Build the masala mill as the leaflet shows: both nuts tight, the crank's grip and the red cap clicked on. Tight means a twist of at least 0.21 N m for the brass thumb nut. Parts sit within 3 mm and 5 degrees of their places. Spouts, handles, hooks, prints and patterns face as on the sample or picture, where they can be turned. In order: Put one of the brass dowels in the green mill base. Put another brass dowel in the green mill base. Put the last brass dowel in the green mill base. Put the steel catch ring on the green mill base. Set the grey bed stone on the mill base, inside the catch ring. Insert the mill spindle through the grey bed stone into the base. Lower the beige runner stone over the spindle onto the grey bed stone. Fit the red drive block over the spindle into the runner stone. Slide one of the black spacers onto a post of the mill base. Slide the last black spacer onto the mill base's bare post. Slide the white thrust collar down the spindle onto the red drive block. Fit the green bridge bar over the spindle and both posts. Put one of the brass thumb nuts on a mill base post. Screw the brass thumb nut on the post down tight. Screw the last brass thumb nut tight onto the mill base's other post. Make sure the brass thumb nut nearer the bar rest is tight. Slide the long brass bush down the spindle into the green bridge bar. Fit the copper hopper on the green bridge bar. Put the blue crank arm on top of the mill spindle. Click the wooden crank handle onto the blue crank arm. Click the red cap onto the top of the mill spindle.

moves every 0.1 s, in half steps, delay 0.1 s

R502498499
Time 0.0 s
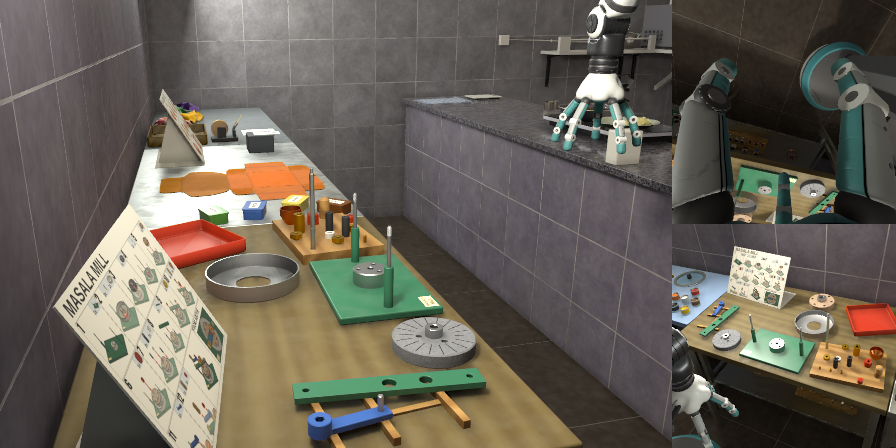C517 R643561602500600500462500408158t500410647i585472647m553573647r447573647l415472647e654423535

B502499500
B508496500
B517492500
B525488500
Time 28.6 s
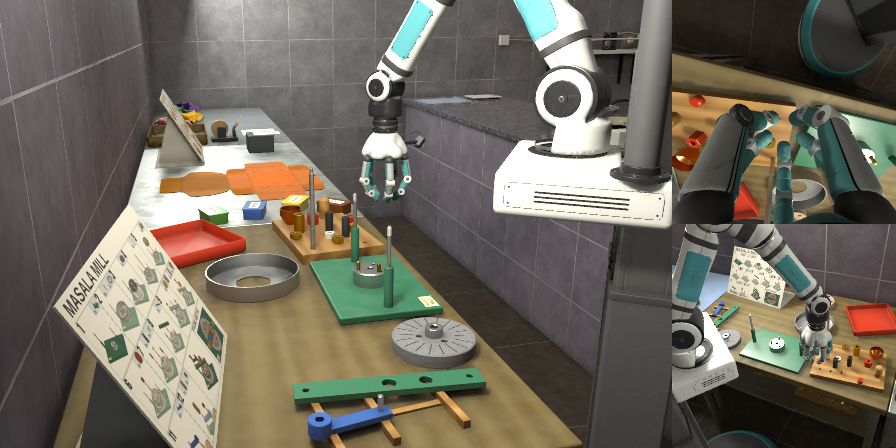C517 R522596619501600499455500410031t500477646i522493646m514520646r486519647l478493647e573455579

R433542573501498502500
R439554558501496502500
R451560544
R469554525
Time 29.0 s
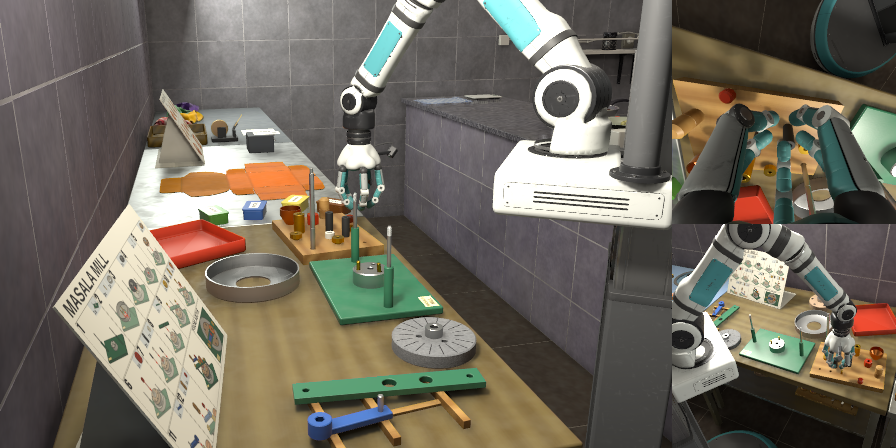C517 R509607632501600499457500410031t500477646i522493646m514519646r486519647l478493647e561467590

R487540510
R498524501
R502512499
hold
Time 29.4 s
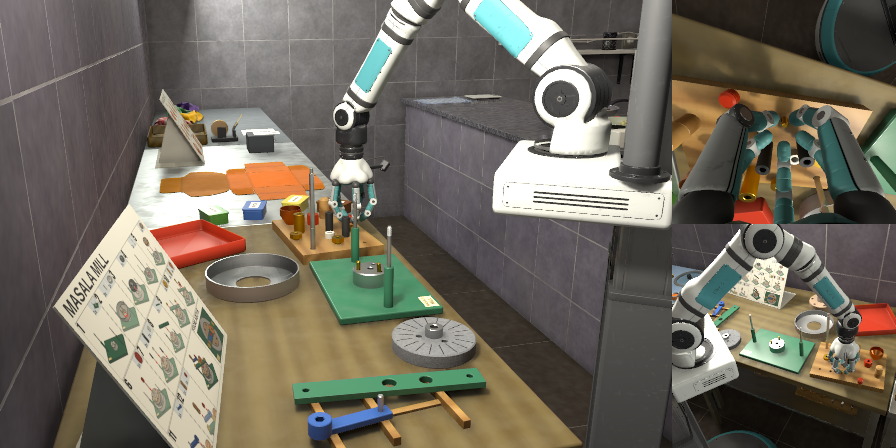C517 R507613633500600500457500410031t500477646i522493646m514519646r486519647l478493647e557472593

hold
hold
R502506499500494500500t500503500i497501500m499498500r502497500l504502500
R500516497500490500500t500505500i496501500m498497500r503496500l505502500
R500520497501490502500i496501500r503496500l506502500
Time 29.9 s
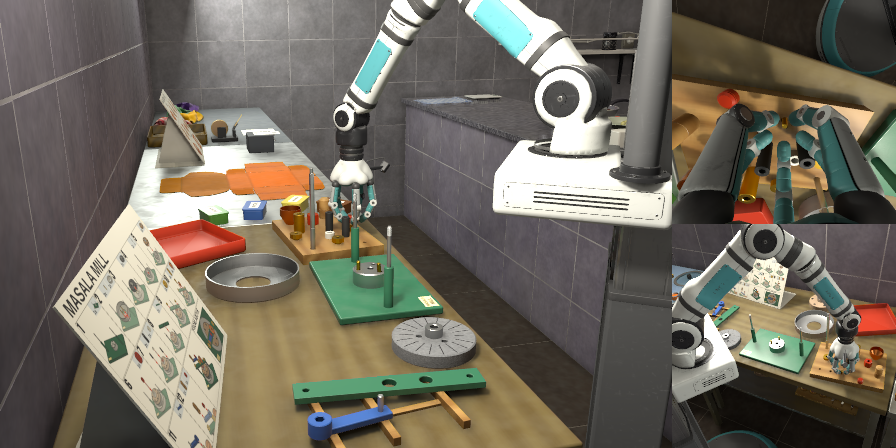C517 R507615633500600500460500408029t500478646i521493647m513519646r487518647l479493647e557473593

R500520497501494502500t500505500i495501500m498496500r503496500l506502499
R502516499t500505500i495502500m498496500r503496500l506502499
R502512499t500505500i495502500m498496500r503496500l506502500
Rt500505500i495502500m497496500r504495500
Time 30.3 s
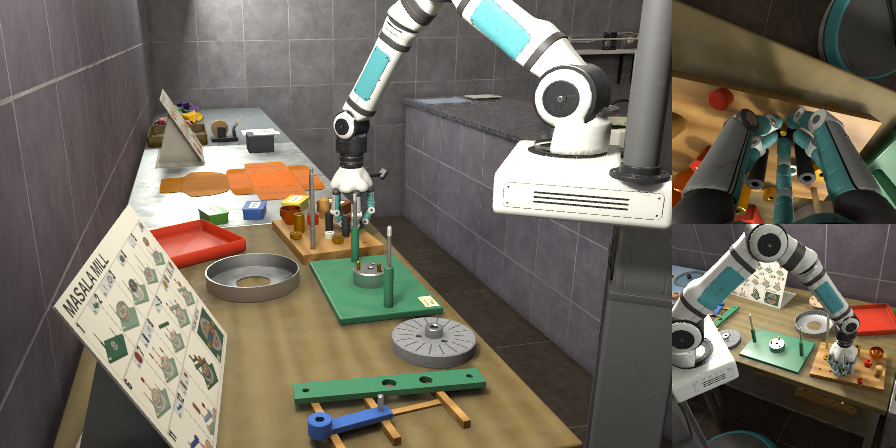C517 R507619633500600500463500407018t500484647i516495647m511515646r490513647l486496647e555475594

Rt500505500i495502500m497496500r504495500l505501500
Rt500505500i495502500m497496500r504495500l506502500
Rt500505500i494502500m497496500r504495499l507502501
Rt500506500i494502500m497496500r505493501l508503501
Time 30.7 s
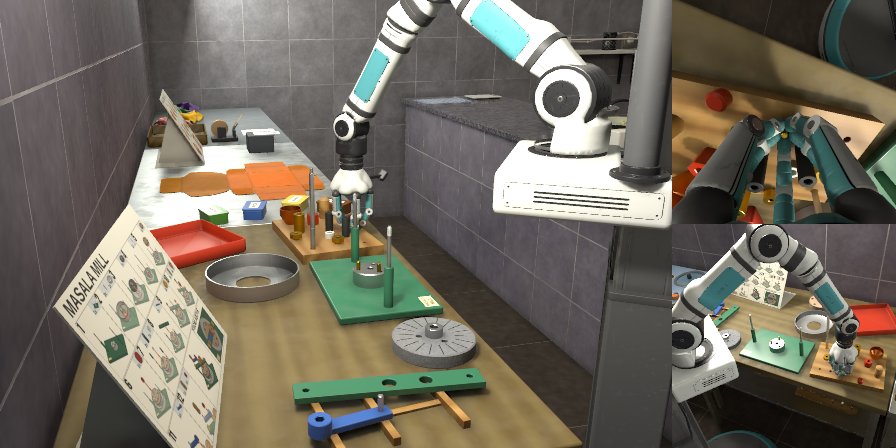C517 R507619632500600500463500407008t500489647i512497648m508511647r493509648l490497648e555475594

R503502500t500507499i497500499m496495500r503495501l504501500
Rt500504497i495501497m498498498r503495497l504501497
Rt500515490i477507484m488484486r514480483l524507483
R504504499t500527479i462512467m479472469r522468465l539512464
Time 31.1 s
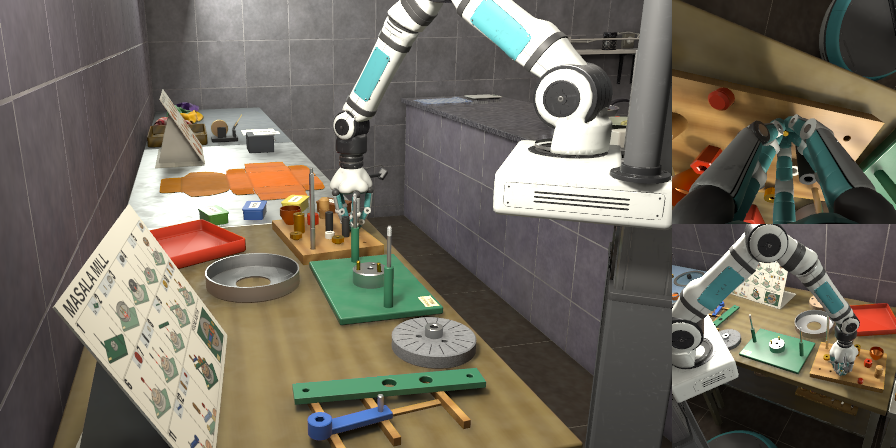C517 R506618633499600501463500407004t500491648i511497649m507509648r495508650l492498651e555475594

R506490498t500533472i455514453m474465457r527462451l546515450
R505470496m475466459
R506444495499498498500
R513426490499496498500t500530476i459514458m476468463r525464457l543514456
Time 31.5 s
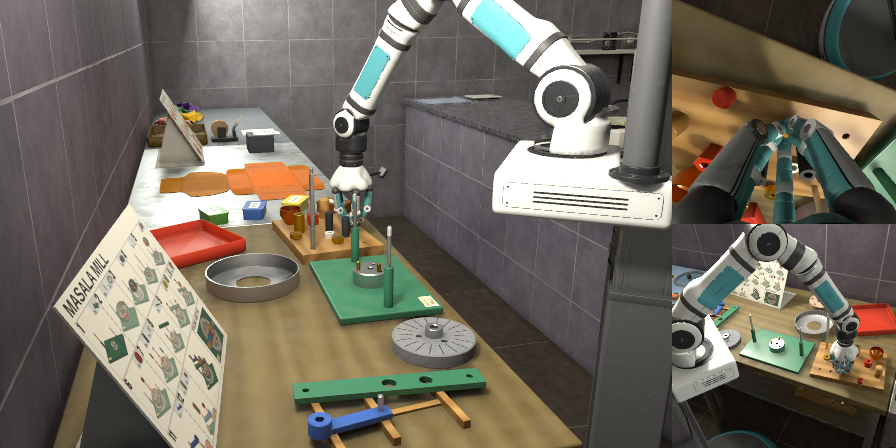C517 R506615633499600501463500407001t500493646i509497648m506508646r496507648l494499649e558471592

R530422477500492500500t500527479i462513464m478470468r523466462l540513462
R548430457500488500500t500525482i464512468m480472472r522469467l537512467
R560442440500482500500t500523483i465512470m481474474r521470469l536512469
R562454431500478500500t500526480i462513465m478471469r523467464l539513463
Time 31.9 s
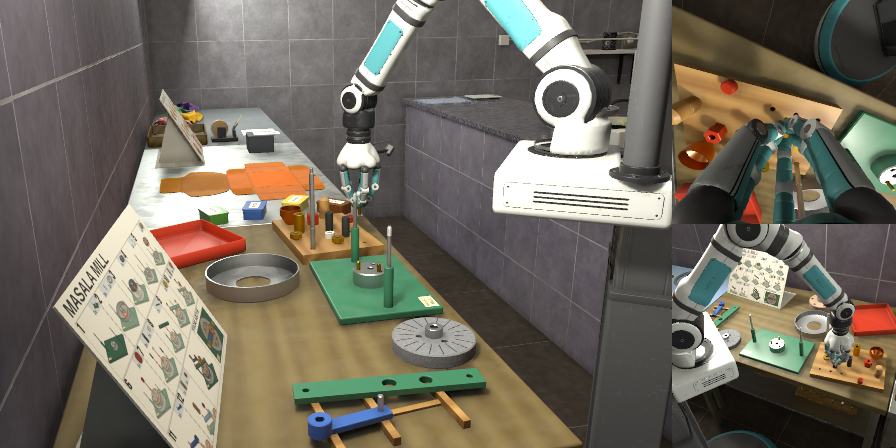C517 R514599626500600501470500405001t500493647i510497648m507508646r496507648l494499649e569458582

R561466422500476500500t500529477i459514459m477468464r525464458l542514457
R556476416499474498500t500528478i460514461m477469466r524465460l542514459
R544484407499472498500t500523483i465512470m481474474r521470469l536512469
R532492401500472500500t500526480i462513464m479471469r523467463l539513463
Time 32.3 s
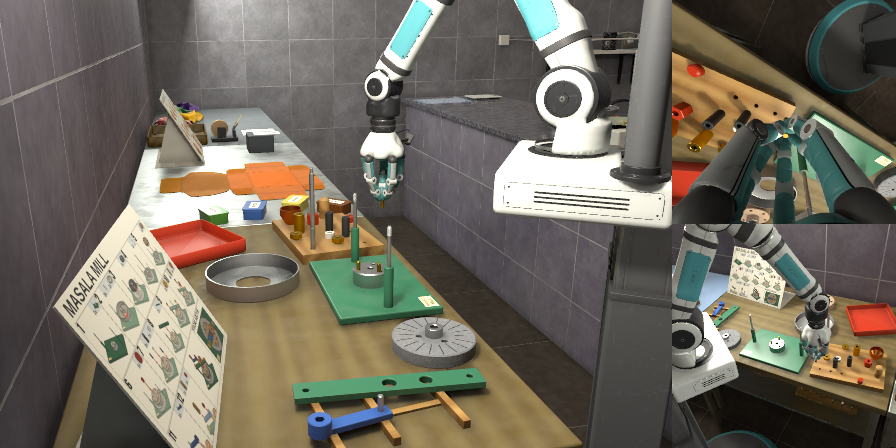C517 R527593608499600501489501401001t500493647i510497648m506508646r496507648l494499649e580449570

R517500398500472500500t500525481i463513466m479471470r523467465l538513465
R504504398497470500500t500526480i462513464m479471469r523467463l539513463
R489508399497472500500t500524482i464513467m480472472r522468466l537513466
R476512402498474501500t500527479i460514462m478469467r524465461l541514461
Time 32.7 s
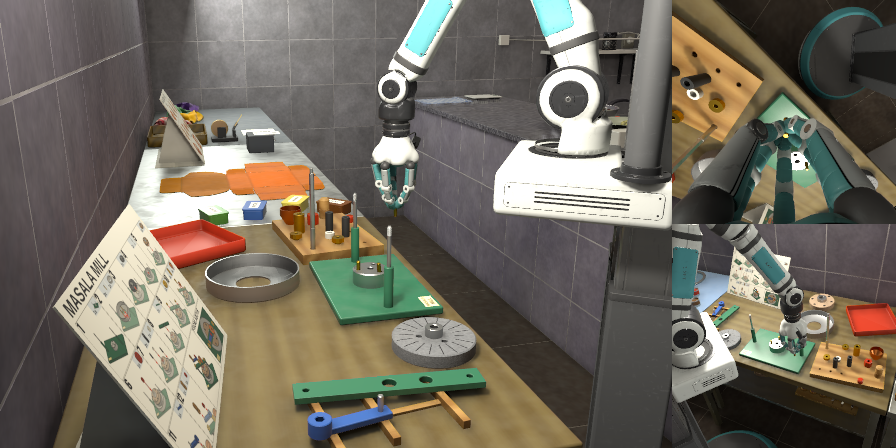C517 R529593586499600501511501401001t500493647i510497648m506508646r496507648l494499649e583447561

R464518406498474501500t500530476i458514457m476467462r526463455l544515455
R456522412498476501500t500531474i456515454m475466459r526462452l545515452
R453530425497480500500
R457534439497484500500i457515454
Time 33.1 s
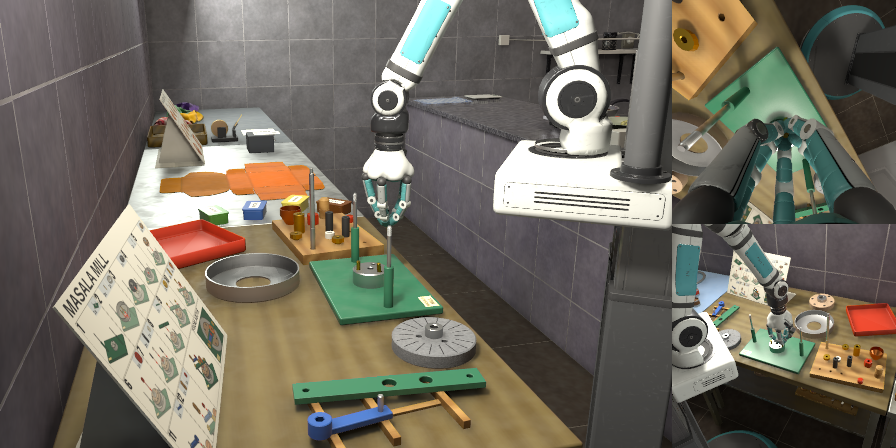C517 R521597566499600501529501404001t500493646i509497647m506508646r496507648l494499649e574449556

R470534462498490501500
R485528481
R495518494498498501500t500529477i459514458m477468463r525464456l543515456
R499508498t500524483i464513468m480472472r522468467l537513467
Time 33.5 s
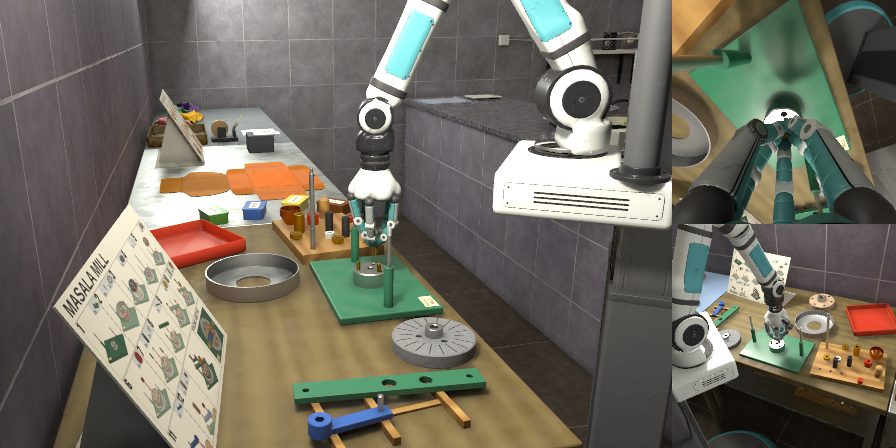C517 R516604558499600500535501406001t500493646i509497647m506508646r496507648l494499649e566453554

R503504500t500522484i466512470m481473474r521469469l535513469
R503500500
hold
hold
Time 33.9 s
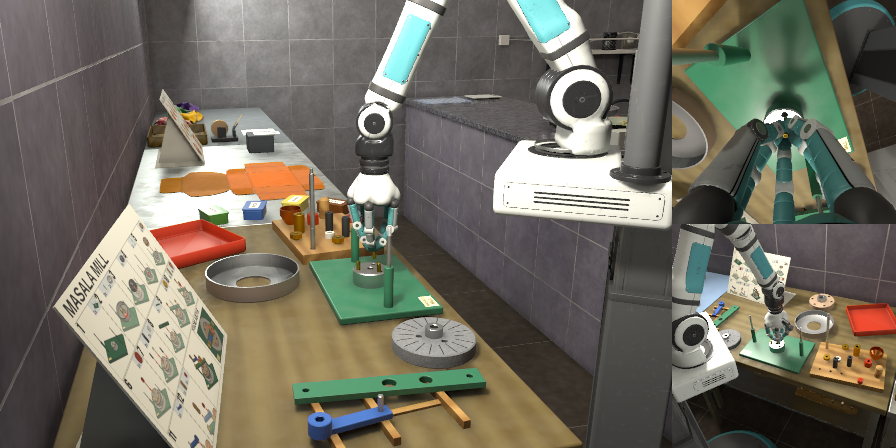C517 R516605558499600500535500406001t500493647i510497648m507508646r496507648l494499649e566453554

R502504503500500503500
R504508505497500505500
R504510505497500505500
R502508503497500505500i465513469l535514468
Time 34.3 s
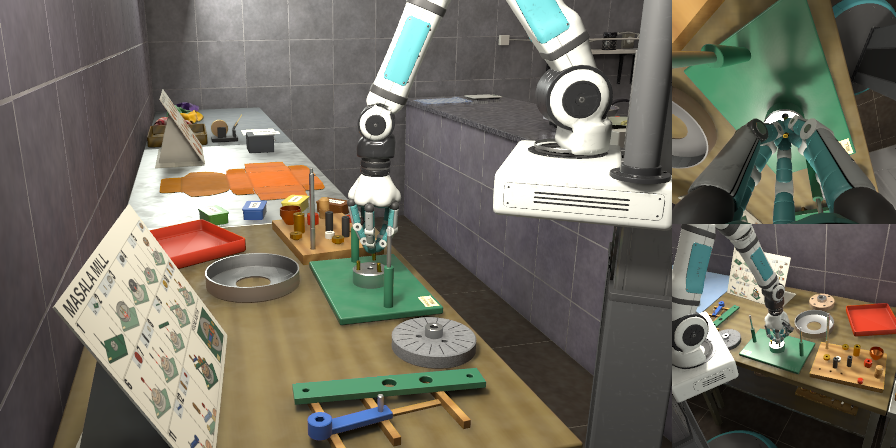C517 R516607559497600498535500406001t500493647i510497648m507508646r496507648l494499649e565454555

R503510500
R504514502
R504516502
R504514502
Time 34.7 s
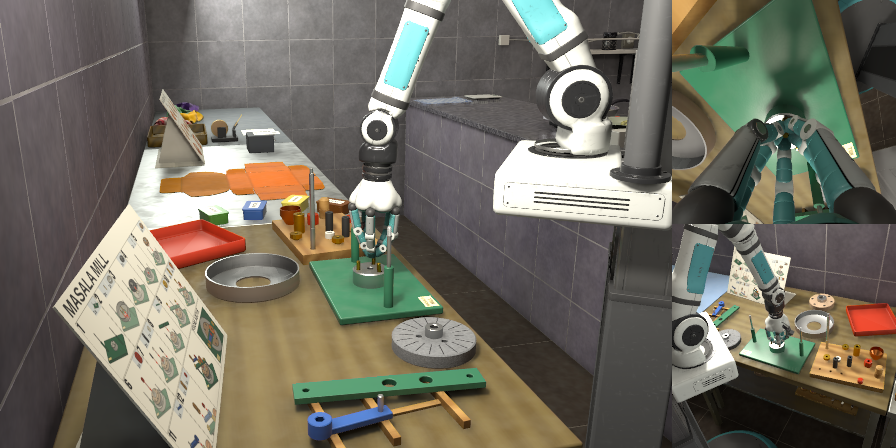C517 R516610559495600497535499406001t500493647i510497648m507508646r496507649l494499649e563455556

Rt500525482i462514464m479470469r523466463l539515463
Rt500528478i459515458m477468463r525464457l542516457
Rt500530475i457515453m475466458r526462451l544517451
hold
R503504500i457515454r526462452
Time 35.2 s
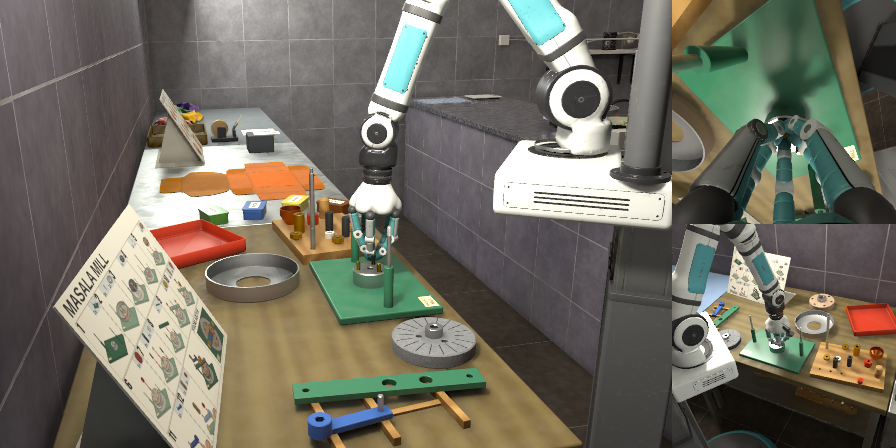C517 R516611559495600497535499406001t500493646i509497647m506508646r496507648l494499649e562456556

R503510500503500495500m476466459l544517452
R503518500505500491500
R504520499504500492500
R508516501
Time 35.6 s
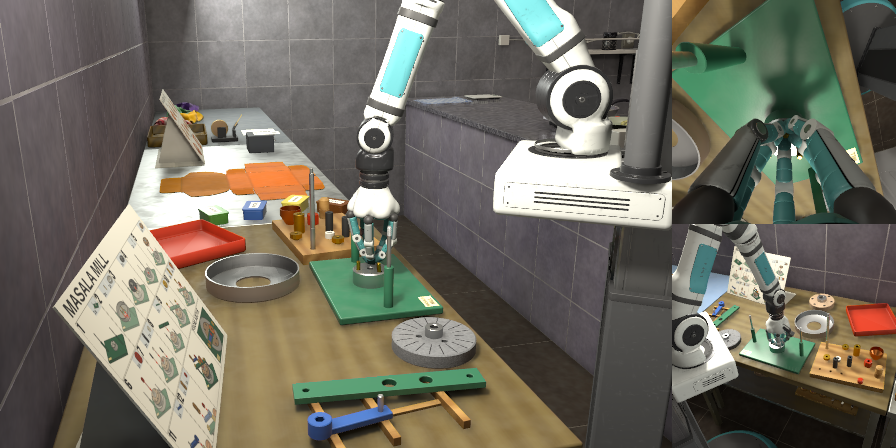C517 R515613559499600500535500406001t500493646i509498647m507508646r496507648l494499649e559458555

R510518503t500532473i457514455m475466459r526462452l545513452
R511524501
hold
hold
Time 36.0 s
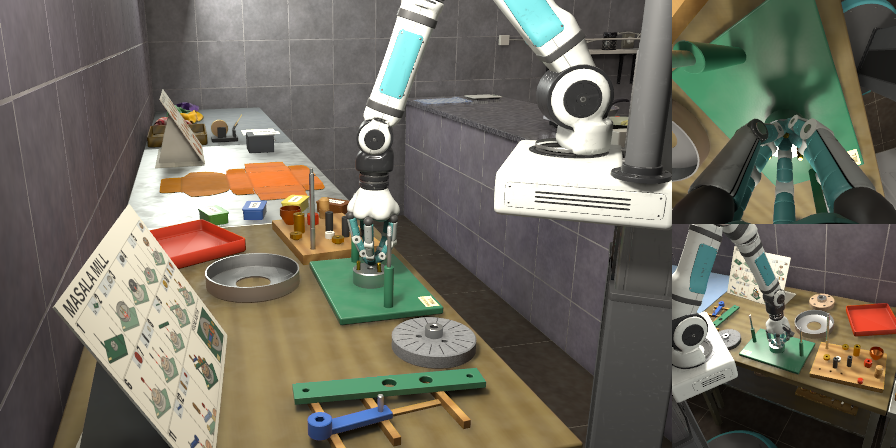C517 R515613559498600500535501406001t500493646i509497647m507508646r496507648l494499649e559458555

hold
R507510502t500518488i474508481m485480483r516477480l527508480
R504500502t500501500i499500500m500499500r501500500l501500500
R504498502t500499500i501500500m501500500r500501499l499500498
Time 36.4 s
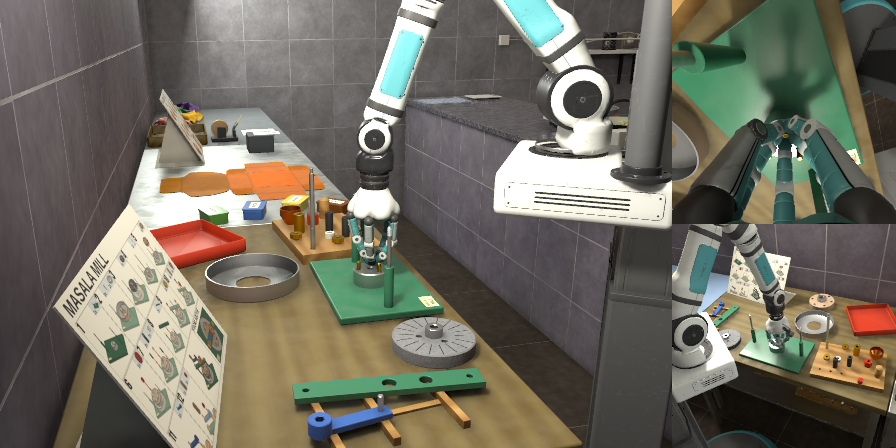C517 R516613559499600500535500406003t500492647i510497648m507509647r496508649l493499649e559458555

R503498500r500501499l499500498
Rt500500499i500500499m500500499
Rt500500499i500500499r500500499l499500499
Rt500496499i503499499m502503499r498504499l496498499
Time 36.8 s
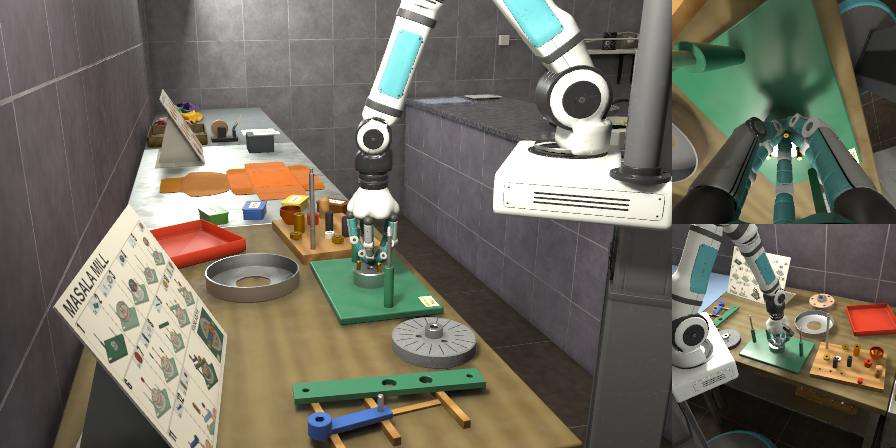C517 R516613559500600500535500406007t500490647i512496648m508510647r494509648l491498648e559458555

R501494502t500491499i506498498m504507499r495507498l489496498
R501480502t500487499i510496498m506510499r494509498l488495499
R503462500t500488500i510496499m507511500r493509499l487495500
R504438502t500489501i510496501m507510501r493509501l489496501
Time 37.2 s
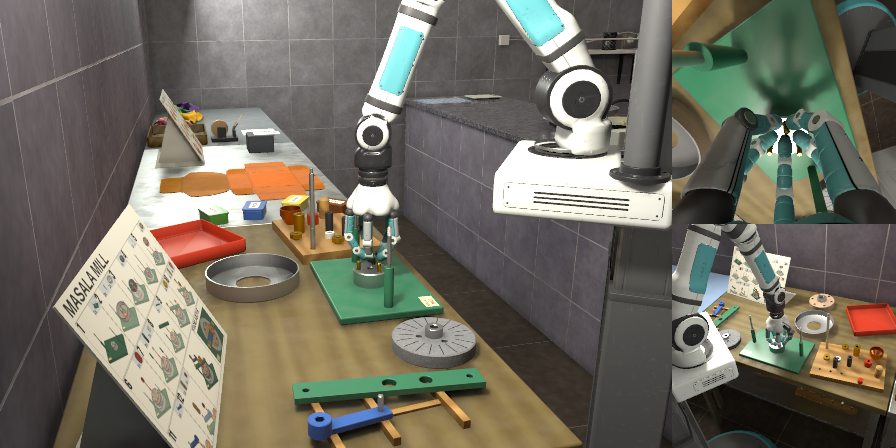C517 R515609559500600500535500406027t500478646i520493646m513519645r489517646l480494646e562455555

R504418502t500490501i510497501m507509501r492509501l490496501
R503402500t500489501i511497501m507509501r492509501l490496501
R501398502t500489500i511497500m507510500r492509500l489496500
R498410501t500489500i511496500m507510500r493509500l488496500
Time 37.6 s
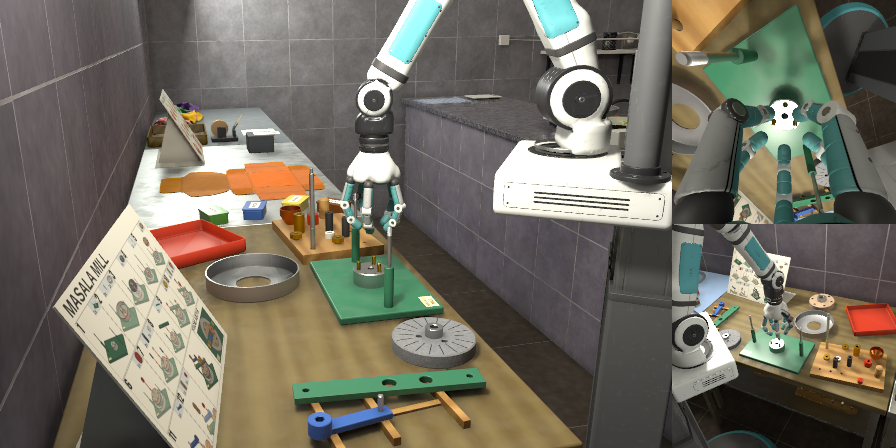C517 R516589559499600500535500406054t500465647i532490647m521530647r480527647l469490647e580447553

R488426501t500489500i511496500m507510500r493510500l488496500
R462448504t500489500i512496500m507510500r493510500l488496500
R435468505t500489500i512496500m507510500r493510500l489496500
R414492507t500489500i512496500m507510500r493510500l489496500
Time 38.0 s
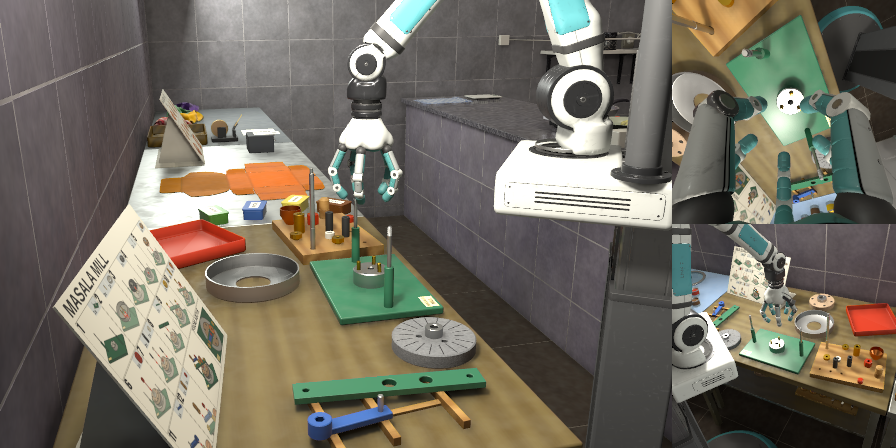C517 R508577559500600500535500406081t500452647i545485647m530541647r472538647l455485647e583446553

R402508508t500489500i511496500m507510500r493510500l489496500
R398522509t500488500i511496500m507510500r493510500l488496500
R401530509t500488500i511496500m507510500r493510500l488497500
R405538509t500488500i512497500m507510500r493510500l488497500
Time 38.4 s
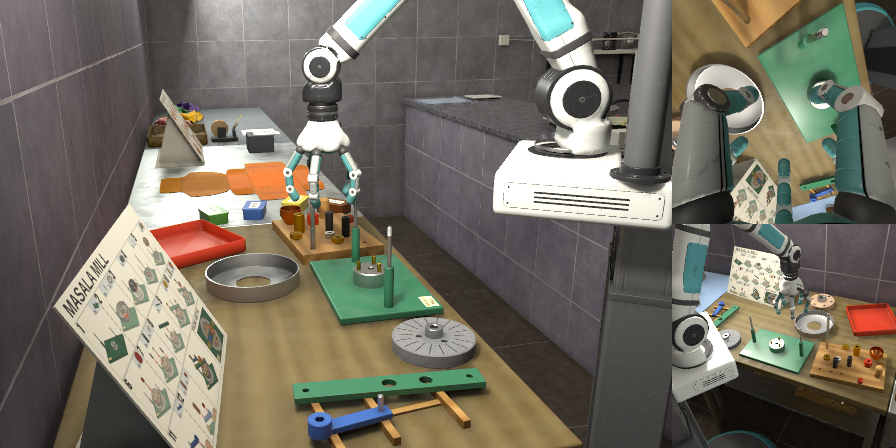C517 R486581560501600500535500406110t500437647i558481647m538553647r464550647l441481647e565454554

R409544508t500489500i512497500m507510500r493510500l489497500
R417554507t500489500i512497500m507509500r493509500l489496500
R419562507t500489499i511496499m507509499r493509499l489496499
R425570505t500489499i511496499m507509499r493509499l489496499
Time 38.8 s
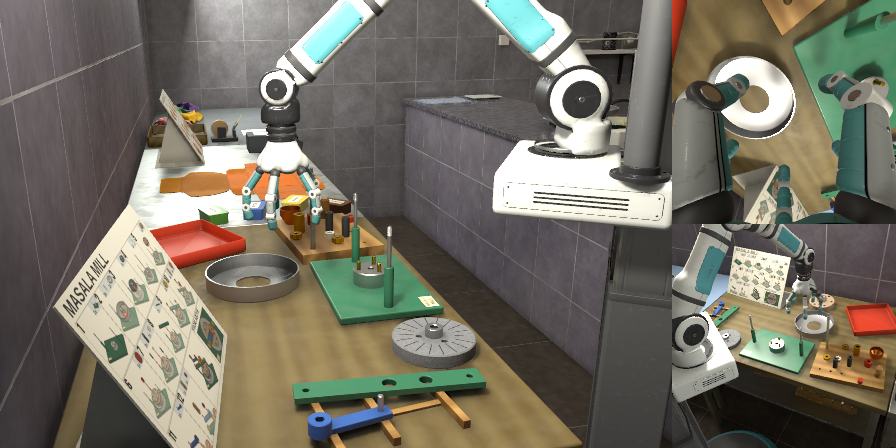C517 R466593561501600500535500406138t500423647i572477647m546564647r456561647l428477647e547468555

R432574505t500491500i511496499m507509499r493510499l489496499
R447576506t500492501i510497500m504506500r494509500l490497500
R461572505t500494500
R480556503t500496500l497499500
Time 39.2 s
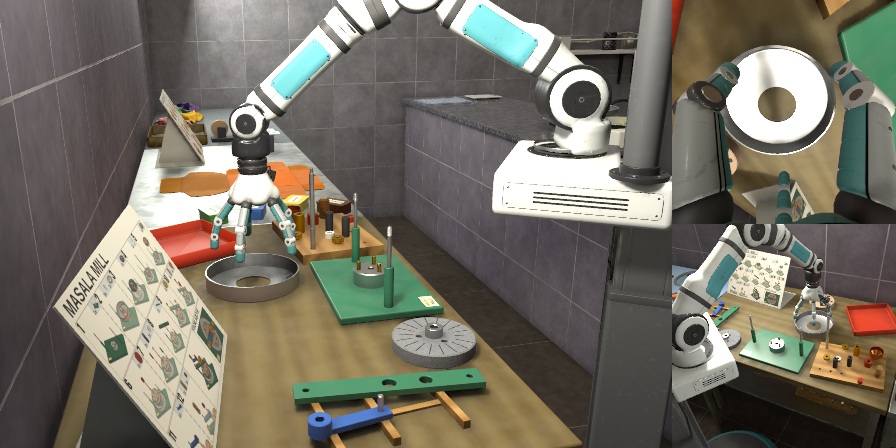C517 R453609562501600500535500406158t500412647i585472646m553573646r447573646l415472647e534484556

R491536502
R498520501
R501510502
hold
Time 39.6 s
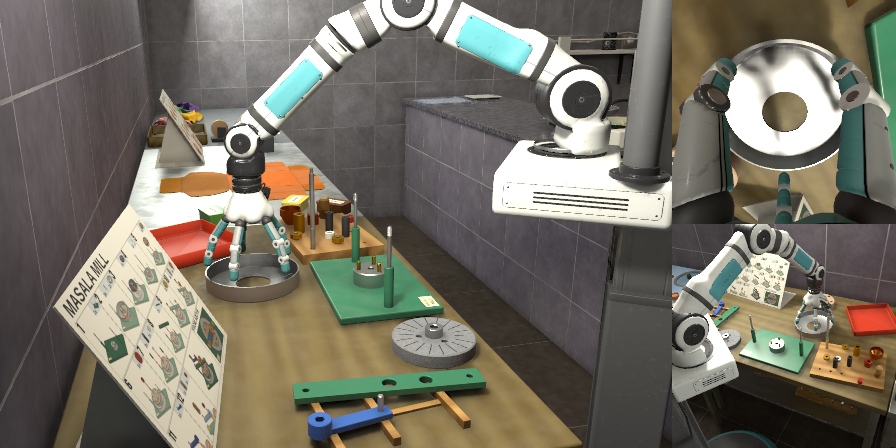C517 R452615562500600500535500406158t500410647i585472647m553573646r447573647l414472647e531488556

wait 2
Rt500498499i502499499m501501499r499501499l498499499
Rt500491495i509497496m506507496r494507496l491497496
Rt500482488i518494489m512515489r489515489l482494489
Rt500477484i523492485m515520485r486520485l477493485
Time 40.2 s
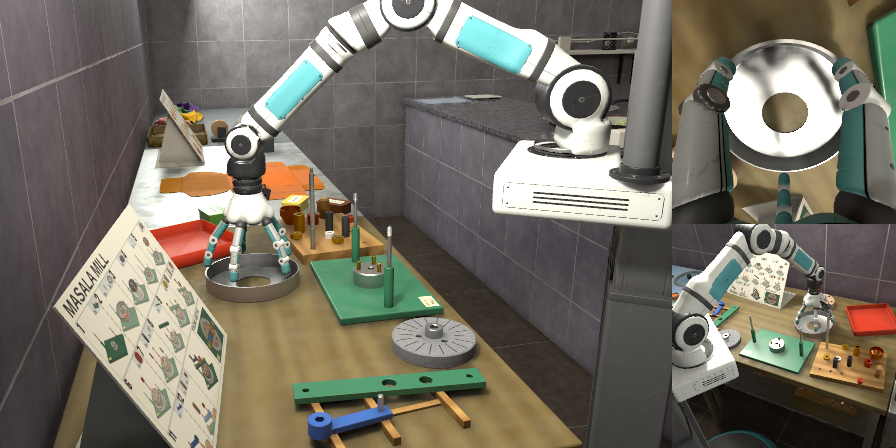C517 R452615562500600500535500406158t500405644i590471645m556576644r444576645l410471645e531488556

Rt500481485i519494485m512517485r488517485l481494485
Ri512496490m507510490l488496490
Rt500496496
Rm501502498
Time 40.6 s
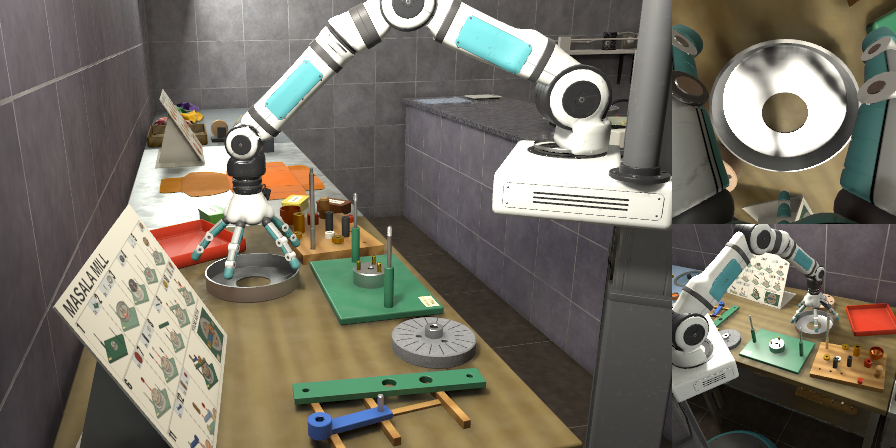C517 R452615562500600500535500406158t500383628i611464630m569594630r431595630l389464629e531488556

hold
R503502500t500504503i496501503m498497502r502497503l504501503
R506508501t500503502m497496504
R506516501t500511507i483506512m489485512r510485512l517506512
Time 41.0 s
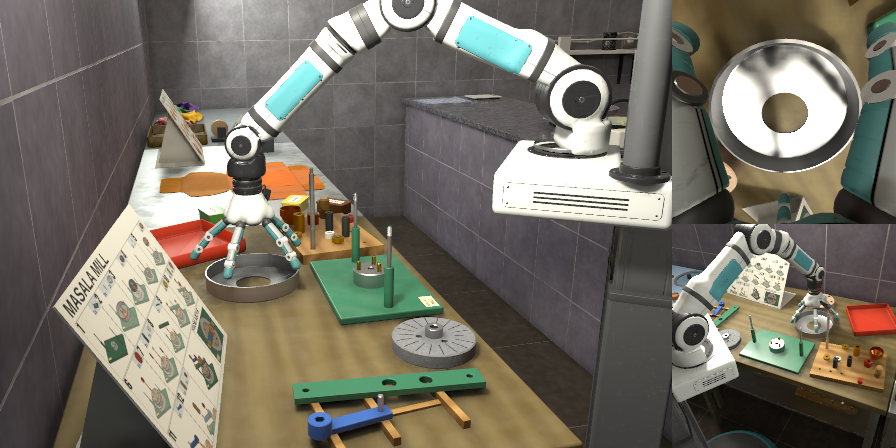C517 R452616562500600500535500406158t500385629i609464631m567592631r432594630l390464631e531489556

R504520499t500501500i498501501m499499500r501498501l502501501
R503522500t500504503i494502504m497495503r503496503l506502504
R503520500500500500500t500497498i506498495m504506494r497505495l494498495
R504516502m503504497r498503497
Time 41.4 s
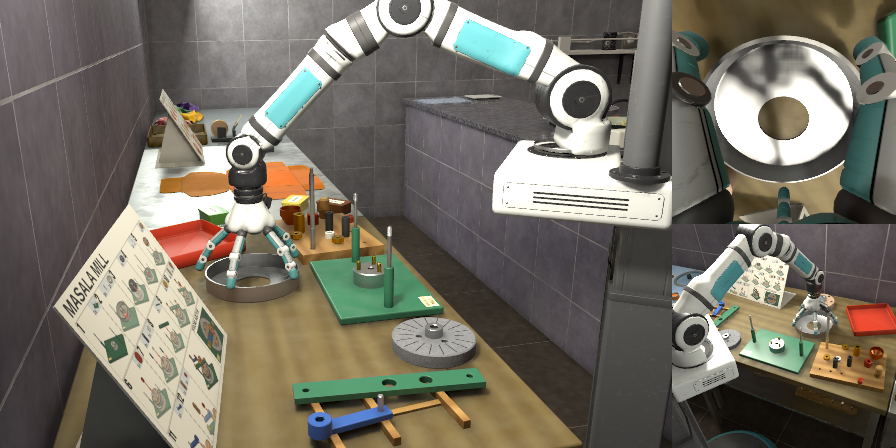C517 R453621562500600500535500406158t500389632i603467635m563587635r436589635l397466635e530492557

R501508502t500498499
R501504502
hold
R503498500
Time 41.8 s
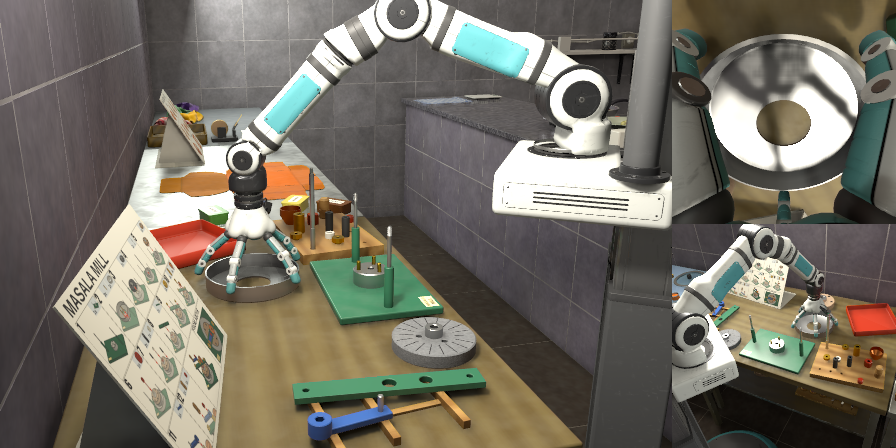C517 R452623562500600500535500406158t500387631i607465632m566591632r434591632l393465632e529493557

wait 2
Rt500505504i496501502m498497502r502497502l504501502
R503500500t500508507i493502505m496494504r504494505l507502505
Rt500511508i490503507m494492506r506491507l510503507
Rt500511508i489504508m493491508r507491508l511504508
